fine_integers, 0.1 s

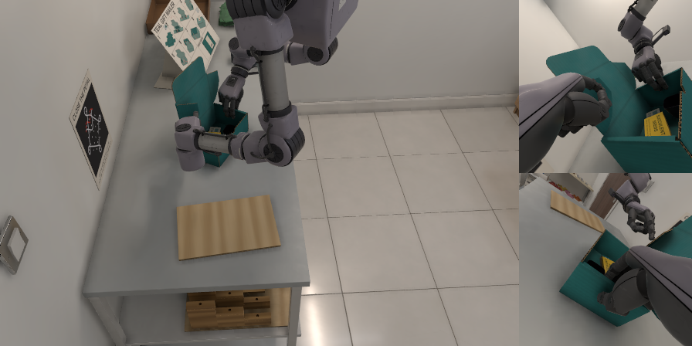R 319 -114 61, 0 21 -98, -1 98 21, 3, tips 15 40 123, 21 58 125, 5 58 125, -12 43 56, -28 40 51. L 347 94 122, 37 -51 -78, -45 63 -63, 0, tips 32 -78 95, 27 -112 121, 5 -40 64, -11 -37 58, -27 -36 55. Base. Camera -367 1013 1110, 32 -62 -72, -90 -44 -2
31874,-11431,6135,-92,31214,3390,289,1464,4011,12275,2141,5793,12498,500,5808,12470,-1176,4271,5586,-2777,4026,5060,34744,9403,12156,-8512,26451,-9370,0,3242,-7818,9452,2663,-11179,12083,500,-4043,6424,-1122,-3738,5842,-2688,-3638,5454,0,0,0

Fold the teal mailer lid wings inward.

31840,-11377,5367,-63,31226,3318,0,2062,7518,10277,1932,3801,11584,500,3901,11416,-1156,4193,5658,-2736,3953,5109,33318,13095,12285,-6592,27652,-9308,0,3238,-7823,9448,2631,-11180,12082,500,-3995,6445,-1112,-3716,5836,-2665,-3645,5446,-9,-3,-1
